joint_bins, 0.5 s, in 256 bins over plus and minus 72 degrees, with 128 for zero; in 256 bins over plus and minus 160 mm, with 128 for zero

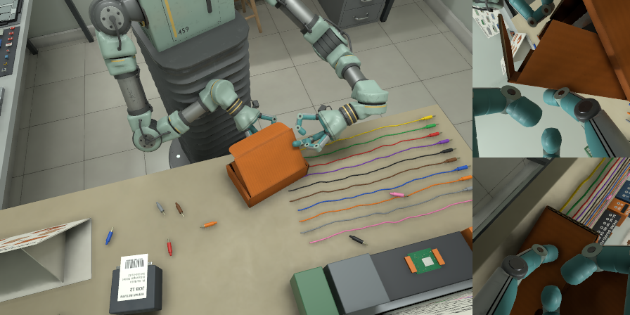R joints 26 15 -75 122 12 -97 96, 419 65 47, 76 33 -56, 57 7 82, 9, tips 0 0 147, 16 10 108, -16 9 108. L joints 46 29 -36 72 143 -105 -41, 519 91 148, -19 -89 -40, 2 41 -91, 10, tips 0 -1 146, 16 -10 108, -16 -9 108. Torso joints 402. Base. Camera 875 -270 944, -45 20 -87, 51 86 -7

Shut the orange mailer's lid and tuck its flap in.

128 128 128 128 128 128 128 18 128 128 128 128 128 128 128 128 128 127 127 128 126 128 128 126 19 128 129 129 128 128 128 128 128 128 128 128 128 128
